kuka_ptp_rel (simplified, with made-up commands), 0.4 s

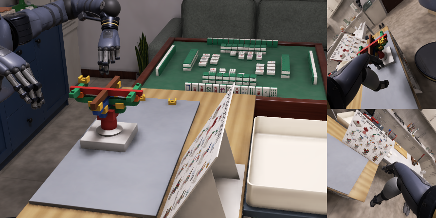R joints 94 78 -52 123 87 -98 43, 424 -334 329, 0 0 -100, 100 0 0, 96, tips 15 -12 123, 21 106 124, 4 106 125, -13 107 122, -28 104 102. L joints 96 85 -85 123 121 -67 -40, 385 266 193, 1 -5 -100, -26 97 -5, 44, tips 15 -18 124, 24 -76 125, 7 -76 126, -10 -41 65, -21 -39 59. Torso joints 609. Camera 1033 -1199 743, -26 87 -41, 96 28 -2

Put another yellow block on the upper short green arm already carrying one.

L: PTP_REL {A1 -6.16, A2 7.16, A3 -2.80, A4 -7.23, A5 0.78, A6 2.47, A7 -12.70}
L: SET_ring({ring_x 0.0, ring_y 1.3, ring_z -0.5})
